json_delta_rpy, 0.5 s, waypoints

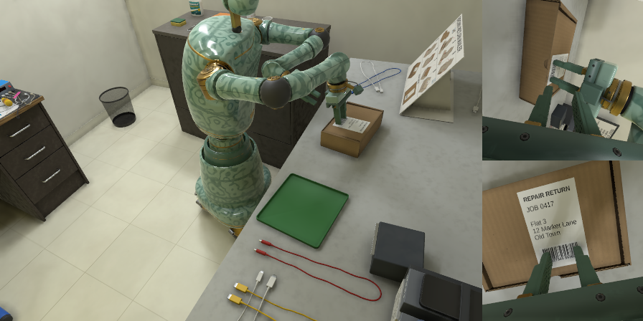R 567 -148 81, 17 -5 -98, -32 -95 0, 34. L 463 -109 135, 89 -30 -34, 32 -12 94, 30. Base. Camera 616 -1207 814, -31 68 -66, 94 32 -11

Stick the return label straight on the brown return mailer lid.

{"right": {"position": {"x": 5.4, "y": -8.7, "z": 37.1}, "rotation": {"roll": 0.2, "pitch": 0.2, "yaw": 0.0}, "grip": 0.67}, "left": {"position": {"x": 1.7, "y": 9.4, "z": 9.4}, "grip": 0.71}, "base": {"forward": -0.1, "left": -0.2, "turn_left": 0.1}}
